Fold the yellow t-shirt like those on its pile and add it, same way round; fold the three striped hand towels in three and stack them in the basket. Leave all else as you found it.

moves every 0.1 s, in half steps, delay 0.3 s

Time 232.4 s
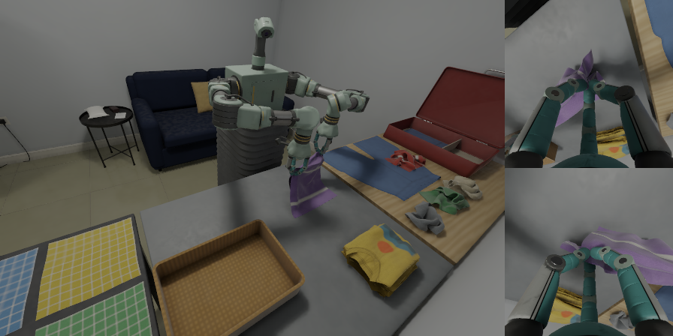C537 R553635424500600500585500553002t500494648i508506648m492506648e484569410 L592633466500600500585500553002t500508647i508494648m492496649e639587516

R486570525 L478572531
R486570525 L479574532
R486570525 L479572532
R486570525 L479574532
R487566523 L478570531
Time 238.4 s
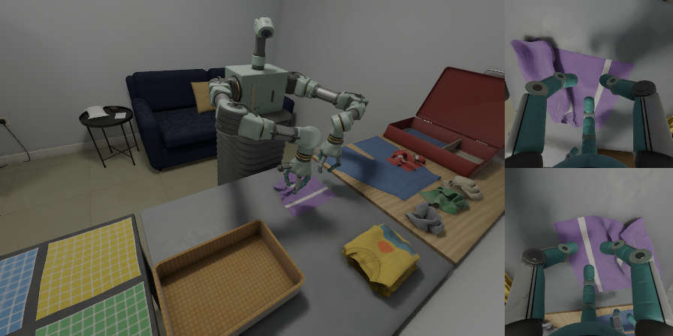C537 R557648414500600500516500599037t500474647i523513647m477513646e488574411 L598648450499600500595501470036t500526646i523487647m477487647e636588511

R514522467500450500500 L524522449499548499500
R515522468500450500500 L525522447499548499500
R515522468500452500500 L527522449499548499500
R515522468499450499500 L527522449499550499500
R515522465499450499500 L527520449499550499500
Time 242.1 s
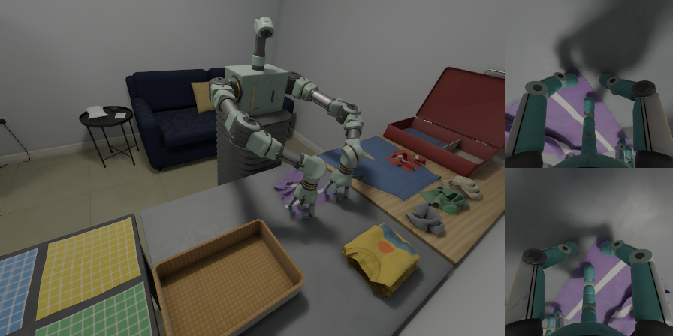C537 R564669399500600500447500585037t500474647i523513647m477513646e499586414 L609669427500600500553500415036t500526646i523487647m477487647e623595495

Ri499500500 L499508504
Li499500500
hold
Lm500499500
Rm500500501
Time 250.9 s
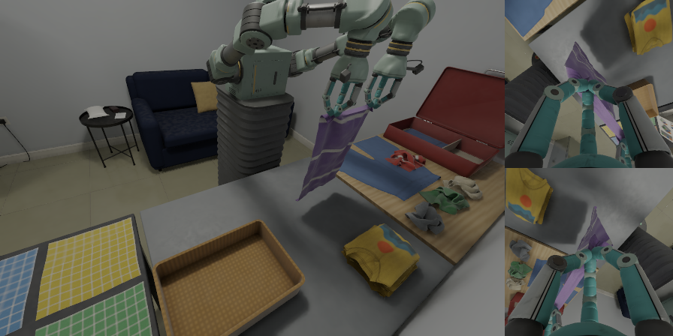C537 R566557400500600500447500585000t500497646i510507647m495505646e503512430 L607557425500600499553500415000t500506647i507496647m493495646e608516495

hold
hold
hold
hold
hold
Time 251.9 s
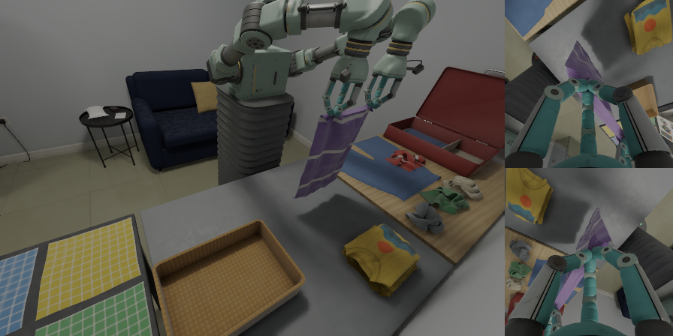C537 R566557400500600500447500585000t500497646i510507647m495505646e503512430 L607557425500600499553500415000t500506647i507496647m493495646e608516495

hold
hold
hold
hold
hold
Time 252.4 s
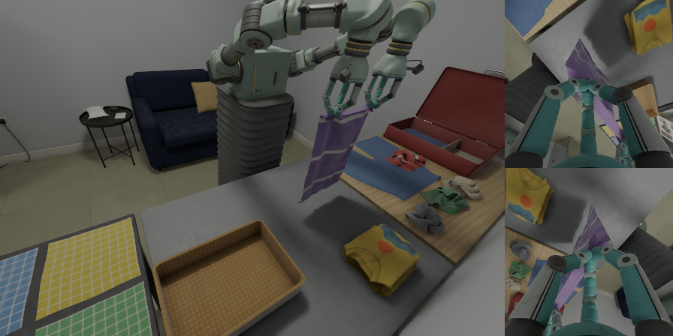C537 R566557400500600500447500585000t500497646i510507647m495505646e503512430 L607557425500600499553500415000t500506647i507496647m493495646e608516495

hold
hold
hold
hold
hold
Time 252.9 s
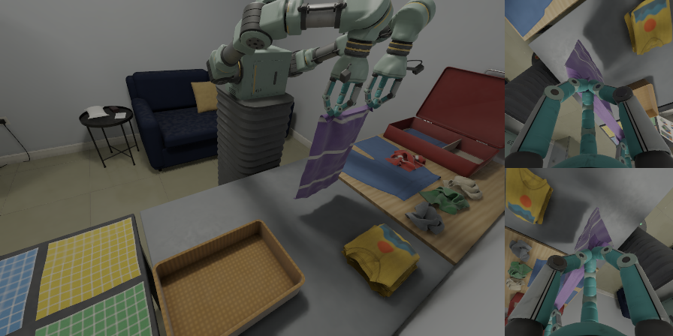C537 R566557400500600500447500585000t500497646i510507647m495505646e503512430 L607557425500600499553500415000t500506647i507496647m493495646e608516495

hold
hold
hold
hold
hold
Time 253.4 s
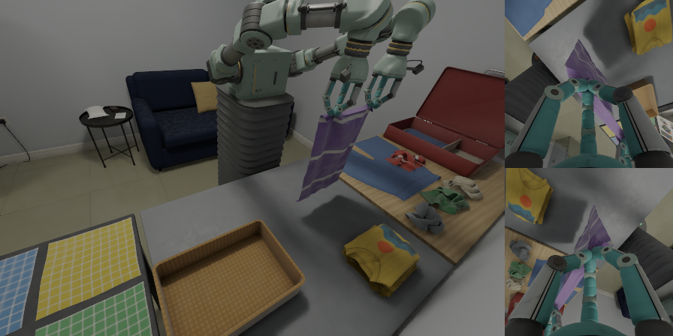C537 R566557400500600500447500585000t500497646i510507647m495505646e503512430 L607557425500600499553500415000t500506647i507496647m493495646e608516495

hold
hold
hold
hold
hold
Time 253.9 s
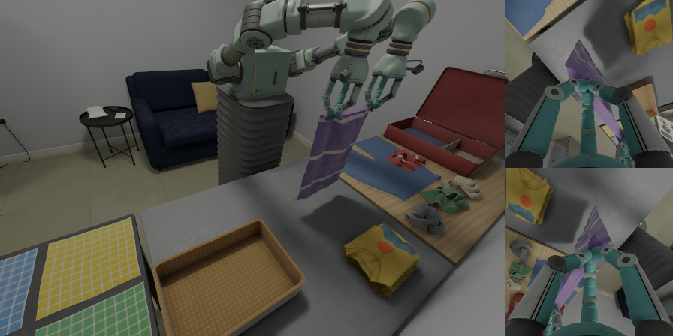C537 R566557400500600500447500585000t500497646i510507647m495505646e503512430 L607557425500600499553500415000t500506647i507496647m493494646e608516495

R491518510 L494518513501500499500
R487534521 L487534521
R483550528 L482550529
R481556531 L479556532
R481558534 L479558532e548544515
R481558534 L479560532
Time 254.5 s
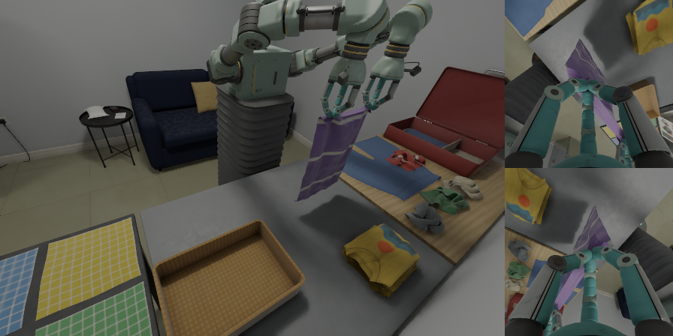C537 R566560401500600500447500585000t500497646i510507647m495505646e502512429 L607560427500600500553500415000t500506647i507496647m493494646e609517495

R481558534 L479560532
R480558535 L478558534
R477552538 L474550538501500501500
R473544543 L473542543
R472538547 L470536546
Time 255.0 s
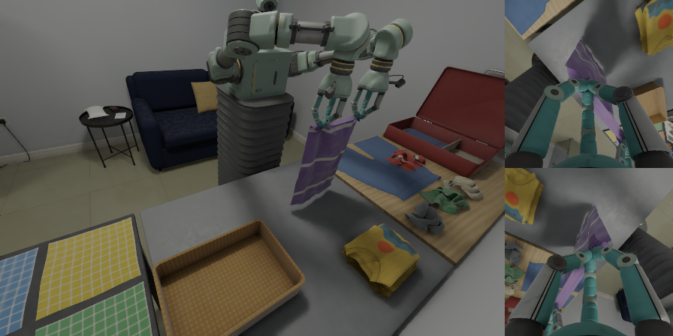C537 R563571407500600499447500585000t500497646i510507647m495505646e494516423 L603571432501600500553500415000t500506647i507496647m493494646e618523500

R470534546 L472534547
R470528549 L472528547
R470522546 L472524547
R470518549 L470518549
R470516546 L470514549
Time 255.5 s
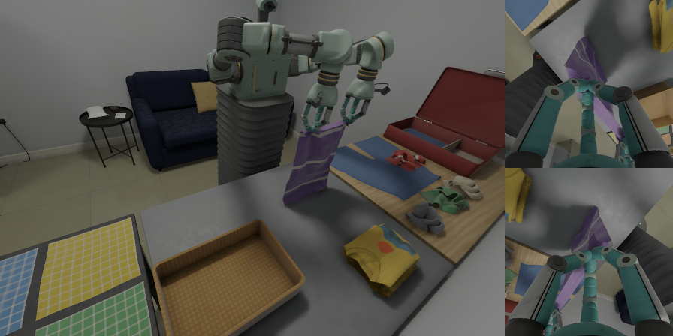C537 R558579415500600499447500585000t500497646i510507647m495505646e488520419 L598579440500600500553500415000t500506647i507496647m494494646e625529503

R470514549 L470514549
R469516547 L472514547
R469522547 L472524547
R470532546 L472532547
R470538546 L472540547
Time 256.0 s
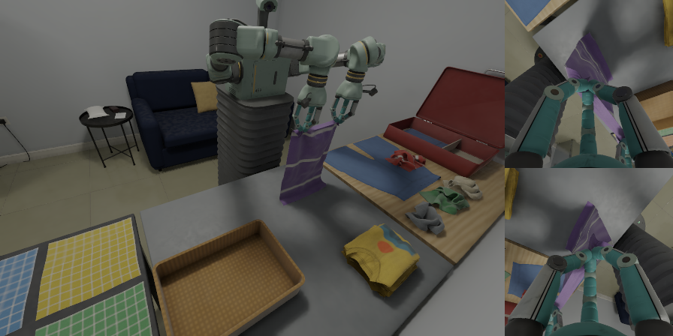C537 R553583423500600499447501585000t500497646i510507647m495505646e483521418 L593583448500600500553500415000t500506647i507496647m494494646e629532507

R472542547 L470542549
R470544549 L469544547
R470544549 L470544549
R469544547 L470544549
R469544547 L470542549
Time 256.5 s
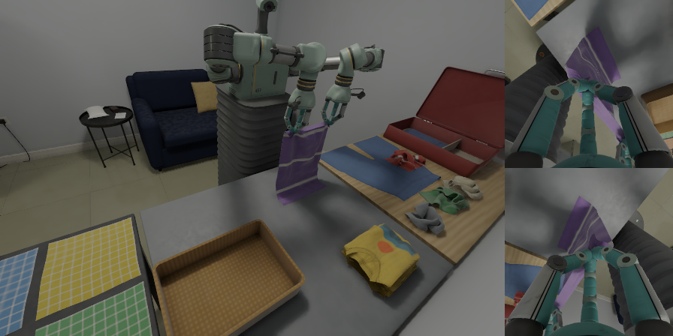C537 R547590432500600499447500585000t500497646i510507647m495505646e479524416 L588590457500600500553500415000t500506647i507496647m494494646e632537510

R469544547 L469544547
R469544547 L470544546
R470544546 L472544547
R470544546 L472544547
R472544547 L470544549
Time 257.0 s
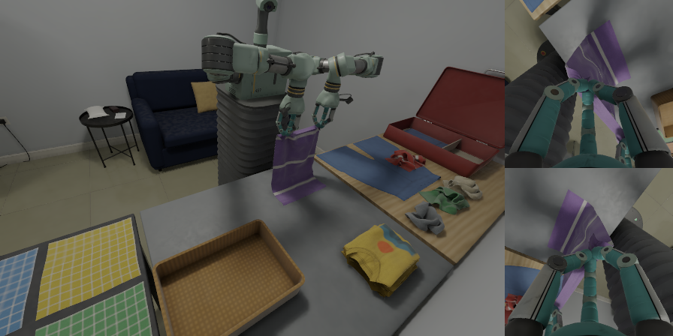C537 R542599440500600499447500585000t500497646i510507647m495505646e478529414 L582599465500600500553500415000t500506647i507496647m494494646e635543511

R470544549 L470544549
R470544549 L470544549
R470542546 L472540544
R478530534 L478530534
hold
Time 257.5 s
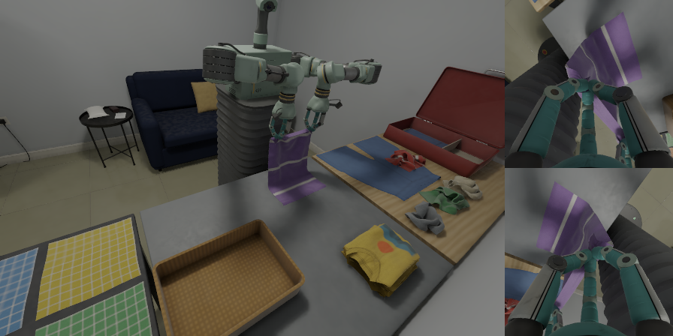C537 R537608449500600499447500585000t500497646i510507647m495505646e479535412 L577608474500600500553500415000t500506647i507496647m494494646e636550511

hold
hold
hold
hold
hold
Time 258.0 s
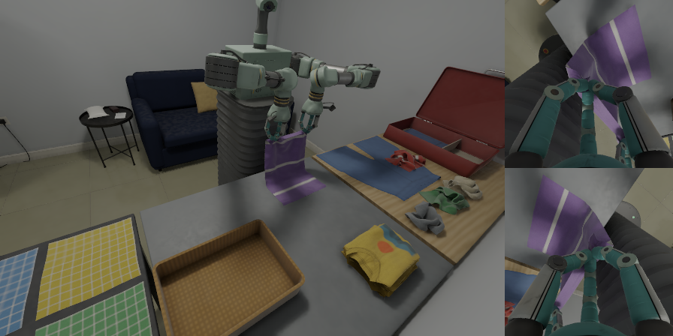C537 R534613454500600500447500585000t500497646i510507647m495505646e480539411 L574613479500600501553500415000t500506647i507496647m494494646e636555510

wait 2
R508496488 L508496488
R517496475 L517494475
R523494462 L524494460
R528494456 L528492456
R527492454 L527492454499502499500
R530492454 L527492454
R528492456501498499500 L527492454
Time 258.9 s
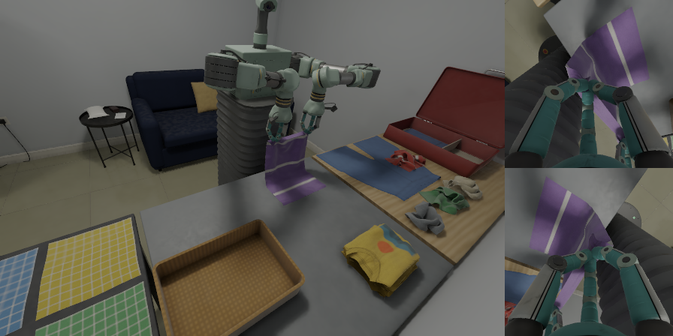C537 R535612451500600500447500585000t500497646i510507647m495505646e480539411 L576612476500600501553501415000t500506647i507496647m494494646e636554511

R528494456 L527494454
R527504454499498499500 L528504456496500499500
R527514454497500497500 L528514456
R528522453494500498500 L530522454494500498500
R530526454493500496500 L530526454494500498500
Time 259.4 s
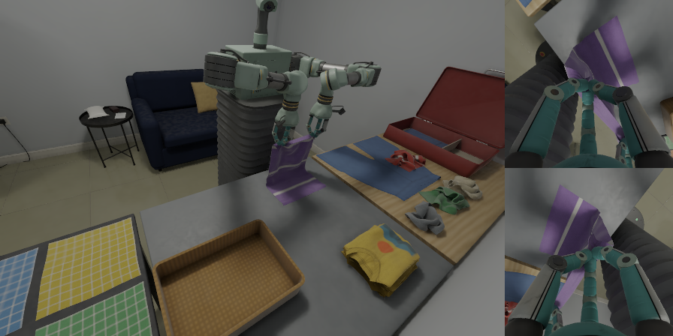C537 R541611442500600500447500585000t500497646i510507647m495505646e480539411 L581611467500600500552500415000t500506647i507496647m494494646e636552510

R530528454493500496500 L528528453494500495500
R528530453493500496500 L527530454494500495500
R527528454494500495500 L528530453494500495500
R527530454494500495500 L528530453493500496500
R527534454494500495500 L528534456493500496500
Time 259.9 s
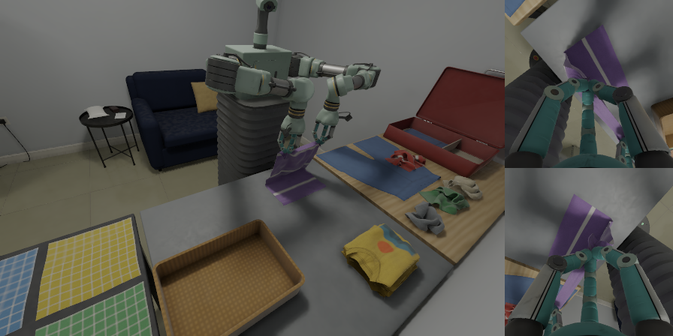C537 R547615433501600498447503585000t500497646i510507647m495505646e481541411 L587615458501600498552497415000t500506647i507496647m494494646e635554509

R527540457493500496500 L527538457493500496500
R527542457493500496500 L527544460493500496500
R526546459493500496500 L526544459493500496500
R526546459493500496500 L527546457491500495500
R526546459493500496500 L526546459
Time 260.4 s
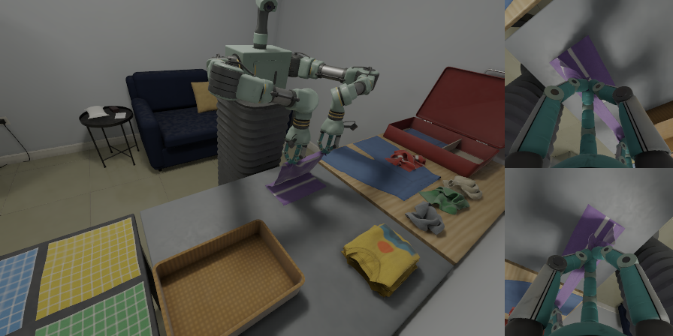C537 R552622423504600494447507584000t500497646i510507647m495505646e484545410 L592622448504600494552493415000t500506647i507496647m494494646e634558507

R526546459493500496500 L527546457491500495500
R526546459493500493500 L526546459494500495500
R524546457493500493500 L526546459491500495500
R524546457493500493500 L526546459491500495500
R524548457493500496500 L524548460
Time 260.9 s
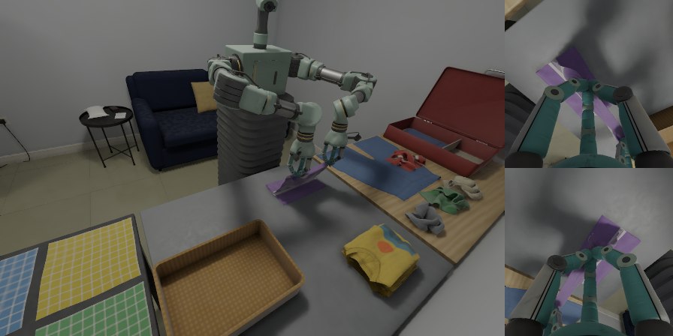C537 R558631415506599490447512584000t500497646i510507647m495505646e487552411 L598631440506599489552488415000t500506647i507496647m494494646e632563505

R524550460493500496500 L526548462493500496500
R525550463493500496500 L525550463494500495500
R523552462491500495500 L525550463493500493500
R523550462491500495500 L522552463493500493500
R522552463491500495500 L523552462491500495500
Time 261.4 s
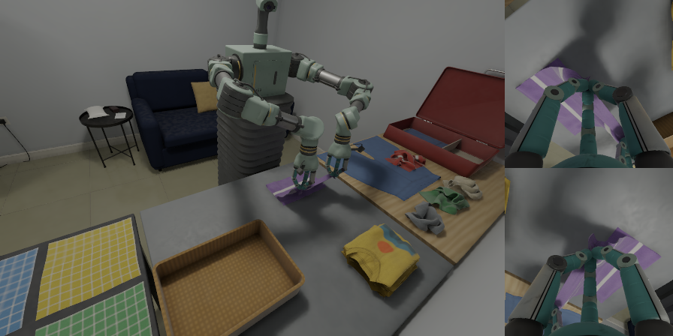C537 R563641407509599486447517583000t500497646i510507647m495505646e491559411 L603641431509598485551482416000t500506647i507496647m494494646e629570502

R523550462491500495500 L522552463491500495500
R522552463493500496500 L523550465491500495500
R522548466494500495500 L522548466493500496500
R518546471494500495500 L519544469493500496500
R515542474494500495500 L518544473493500496500
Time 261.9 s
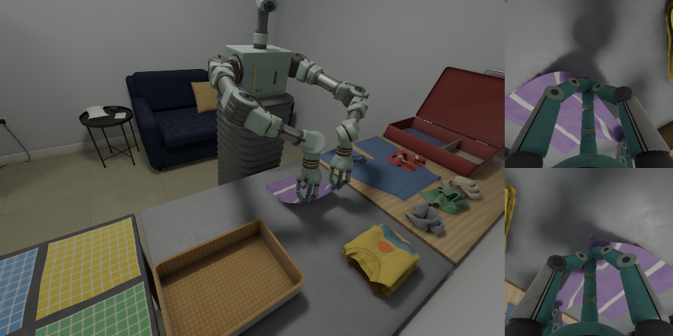C537 R568651399512597481448523582000t500497646i510507647m495505646e495567413 L608651424512597481551477417000t500506647i507496647m494495646e626577499

R516540476493500496500 L516540476
R514540475493500496500 L516542476493500496500
R516538476493500496500 L516538476
R510528482 L510528482496500496500
L505514491
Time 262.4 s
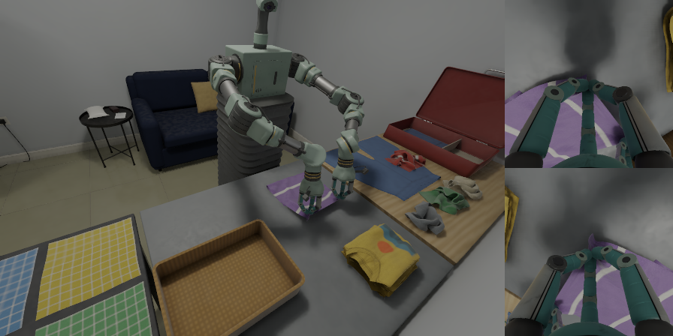C537 R572660392515596477449527581000t500497646i510508647m495505646e499574415 L612660417515596476550472418000t500506647i507496647m494495646e621583497

R500504497
hold
hold
hold
hold
